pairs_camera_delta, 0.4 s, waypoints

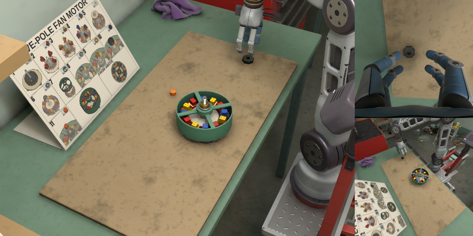R 233 -240 1559, 1 73 69, -36 64 -67, 51, tips 18 -34 147, 18 33 147, -18 33 146, -18 -33 147. Base. Camera 1005, -1 -72 -70

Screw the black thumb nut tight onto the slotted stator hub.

position x=+4 y=+13 z=+33 rotation rx=+0.5 ry=+0.1 rz=-0.1 grip=-1 thumb thumb_x=+0 thumb_y=+1 thumb_z=+0 index index_x=+0 index_y=+0 index_z=+0 middle middle_x=+0 middle_y=+0 middle_z=+0 ring ring_x=+0 ring_y=+0 ring_z=+0 | base forward=+0 left=+0 turn_left=+0.0
